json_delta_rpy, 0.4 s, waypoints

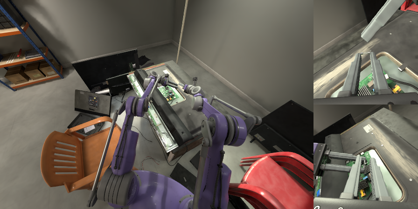R 754 45 203, 71 54 -46, 33 -82 -46, 17. L 762 81 168, 30 -84 -46, -95 -23 -20, 19. Camera 27 23 846, 57 19 -80, 32 -95 0

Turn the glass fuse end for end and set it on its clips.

{"right": {"position": {"x": 3.5, "y": 5.7, "z": -5.1}, "rotation": {"roll": 3.7, "pitch": 1.2, "yaw": -1.8}}, "left": {"position": {"x": -0.4, "y": 0.2, "z": 0.5}, "rotation": {"roll": -2.2, "pitch": 2.8, "yaw": 1.4}, "grip": 0.00}}
